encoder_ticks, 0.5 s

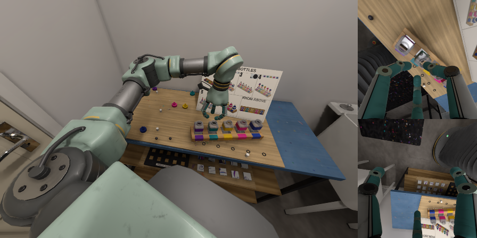R joints -6 111 22 119 -102 112 88, 328 -417 282, 0 0 -100, 0 100 0, 142, tips 0 -82 147, 71 41 147, -71 41 147. L joints 91 29 -81 97 -131 122 43, 505 123 173, 1 -1 -100, 96 28 0, 29, tips 0 23 147, 20 -11 146, -19 -11 146. Torso joints 354. Base. Head 32 47. Camera 87 44 568, 58 36 -73, 54 -84 0
1974,3310,2294,3402,893,3324,3050,142,0,-82,147,71,41,147,-71,41,147,3079,2376,1123,3151,561,3437,2532,29,0,23,147,20,-11,146,-19,-11,146,354,0,0,2048,2417,2583

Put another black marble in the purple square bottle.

1973,3311,2295,3401,893,3323,3050,142,0,-82,147,71,41,147,-71,41,147,3078,2375,1122,3149,561,3436,2531,29,0,23,147,19,-11,146,-20,-12,146,354,-7,1,2062,2416,2582
